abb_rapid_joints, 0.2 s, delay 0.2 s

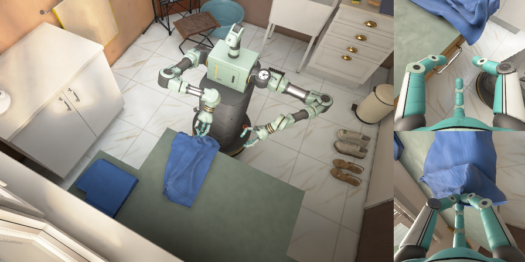R joints 107 9 -97 116 -150 109 122, 504 30 911, 63 0 -78, -51 76 -41, 2, tips 0 -7 147, 7 7 147, -8 6 149. L joints 71 92 -73 134 -93 45 -85, 404 286 880, 50 -58 -64, -45 -81 38, 56, tips 0 36 146, 32 -18 147, -31 -18 146. Torso joints 216. Base. Camera 1133 342 2183, -43 -23 -87, -47 88 0
T_ROB_R: MoveAbsJ [107.0,9.3,-97.4,115.9,-149.7,109.2,122.0], vmax, fine, tool0;
T_ROB_R: g_MoveTo 1.7;
T_ROB_R: Set_thumb [0.0,-6.5,146.9];
T_ROB_R: Set_index [7.1,6.9,147.5];
T_ROB_R: Set_middle [-8.3,5.8,148.6];
T_ROB_L: MoveAbsJ [70.8,92.4,-73.0,133.9,-93.0,44.8,-84.6], vmax, fine, tool0;
T_ROB_L: g_MoveTo 56.5;
T_ROB_L: Set_thumb [0.0,36.2,146.2];
T_ROB_L: Set_index [31.7,-18.0,147.0];
T_ROB_L: Set_middle [-31.1,-18.2,146.4];
Set_torso [215.7];
Set_base [0.0,0.0,0.0];

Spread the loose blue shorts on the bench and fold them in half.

T_ROB_R: MoveAbsJ [105.5,12.9,-100.8,122.0,-153.3,108.3,130.0], vmax, fine, tool0;
T_ROB_R: g_MoveTo 43.8;
T_ROB_R: Set_thumb [0.0,23.6,125.3];
T_ROB_R: Set_index [-27.8,-15.4,113.8];
T_ROB_R: Set_middle [29.9,-16.8,111.2];
T_ROB_L: g_MoveTo 56.4;
T_ROB_L: Set_index [31.6,-18.3,147.2];
T_ROB_L: Set_middle [-31.9,-17.6,146.4];
Set_base [0.1,0.0,0.0];
